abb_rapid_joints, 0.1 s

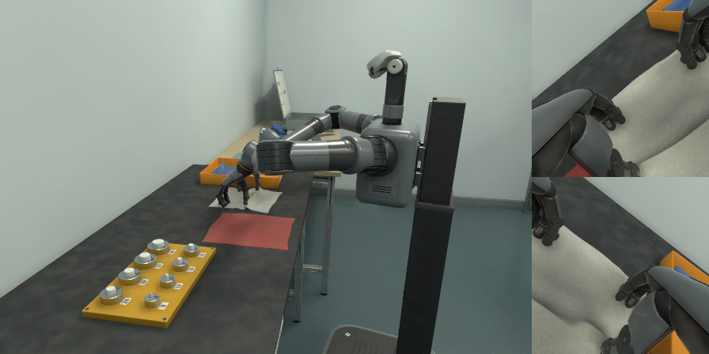R joints 82 59 -88 111 61 -55 69, 598 -65 21, -12 4 -99, 97 23 -11, 58, tips 17 10 124, 27 84 124, 6 84 124, -16 84 121. L joints 76 66 -84 121 54 -66 89, 567 109 21, -10 -9 -99, -99 -10 11, 58, tips 17 -9 123, 27 -84 124, 6 -85 124, -16 -84 121. Torso joints 566. Base. Camera -72 1352 523, 37 -89 -28, -92 -39 2
T_ROB_R: MoveAbsJ [81.9,59.0,-88.1,110.9,61.4,-54.8,68.7], vmax, fine, tool0;
T_ROB_R: g_MoveTo 57.6;
T_ROB_R: Set_thumb [16.6,9.8,123.9];
T_ROB_R: Set_index [26.9,83.5,124.4];
T_ROB_R: Set_middle [5.6,84.3,124.2];
T_ROB_R: Set_ring [-15.9,84.0,121.0];
T_ROB_L: MoveAbsJ [76.1,66.4,-84.4,121.2,53.6,-65.9,89.3], vmax, fine, tool0;
T_ROB_L: g_MoveTo 58.4;
T_ROB_L: Set_thumb [16.5,-9.4,123.4];
T_ROB_L: Set_index [26.9,-83.6,124.5];
T_ROB_L: Set_middle [5.6,-85.1,124.3];
T_ROB_L: Set_ring [-15.9,-83.9,121.3];
Set_torso [565.8];
Set_base [0.0,0.0,0.0];

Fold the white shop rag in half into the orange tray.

T_ROB_R: MoveAbsJ [81.9,57.4,-88.1,108.4,62.6,-54.4,67.3], vmax, fine, tool0;
T_ROB_R: g_MoveTo 62.6;
T_ROB_R: Set_thumb [16.6,9.6,123.8];
T_ROB_R: Set_index [27.2,83.7,124.4];
T_ROB_R: Set_middle [5.6,93.6,125.3];
T_ROB_R: Set_ring [-15.4,83.9,121.0];
T_ROB_L: MoveAbsJ [75.8,65.9,-84.5,119.3,54.2,-65.1,88.1], vmax, fine, tool0;
T_ROB_L: g_MoveTo 63.6;
T_ROB_L: Set_thumb [16.8,-9.7,123.7];
T_ROB_L: Set_index [27.0,-83.4,124.6];
T_ROB_L: Set_middle [5.6,-95.7,125.8];
T_ROB_L: Set_ring [-16.0,-84.1,121.3];
